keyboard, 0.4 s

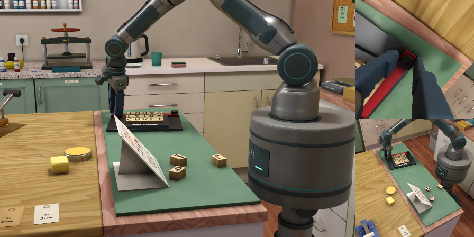R -238 383 1655, -9 98 19, -42 -21 88, 34. Base. Camera 429, 0 24 97, 100 0 0

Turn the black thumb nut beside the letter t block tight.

> a7 s9 q43 x1
